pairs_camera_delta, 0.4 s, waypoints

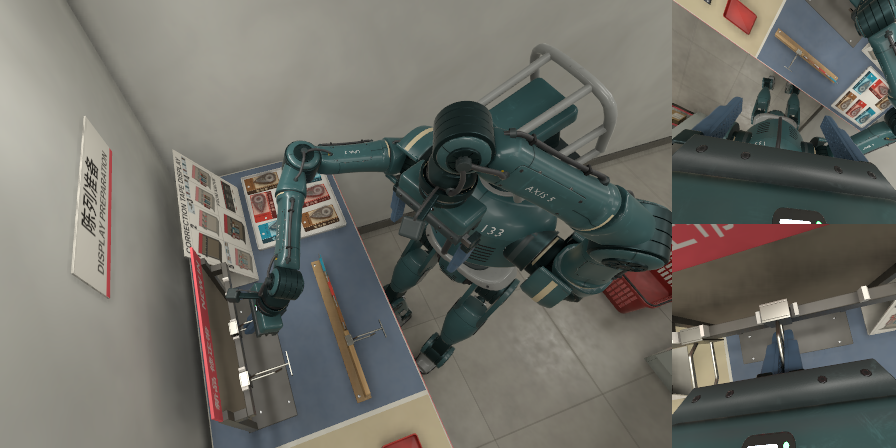R -209 250 862, -50 61 61, -32 -79 53, 4. L 140 22 562, 1 55 84, -64 -64 43, 110. Base. Camera 1106, -1 -55 -84

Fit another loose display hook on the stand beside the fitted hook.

R: position x=+0 y=+9 z=+14 rotation rx=+0.2 ry=+0.3 rz=-0.8 grip=-4 | L: position x=-1 y=+0 z=+0 | base forward=+0 left=+0 turn_left=+0.0
